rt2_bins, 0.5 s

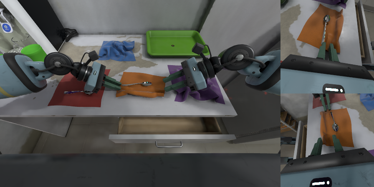R 481 -108 179, 0 81 -59, 100 0 0, 34. L 501 98 142, 3 -78 -62, -100 0 -5, 12. Base. Head 0 57. Camera 234 0 496, 54 0 -84, 0 -100 0

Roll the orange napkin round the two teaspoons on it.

0 128 128 128 128 128 128 176 123 128 127 128 128 128 255 128 128 128 128 128
